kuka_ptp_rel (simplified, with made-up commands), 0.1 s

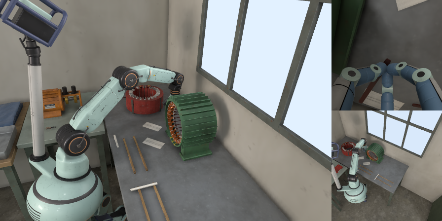R joints 12 37 62 0 71 -63, 583 -138 59, -3 -4 -100, 64 77 -5, 0, tips 0 -8 146, 6 5 145, -6 5 145. Torso joints 143. Base. Camera -467 -828 810, 70 51 -50, 60 -80 2

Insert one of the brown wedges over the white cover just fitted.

PTP_REL {A1 -0.49, A2 -2.11, A3 3.66, A4 -0.11, A5 -1.59, A6 0.52}
GRIP(0.0)
